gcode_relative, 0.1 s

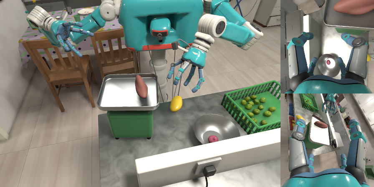R 373 -371 400, 49 81 -32, 87 -50 5, 126, tips 0 -73 123, 72 0 123, 0 72 123, -72 0 123. L 562 14 301, 39 -47 -79, -70 -71 8, 91, tips 0 52 123, 52 0 123, 0 -52 123, -52 0 123. Camera 1051 -139 727, -72 0 -69, 5 100 -6

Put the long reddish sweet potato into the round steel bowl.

T2 G91 G1 X-8.6 Y-18.8 Z4.3 A0.0 B3.7 C0.0 S91.8
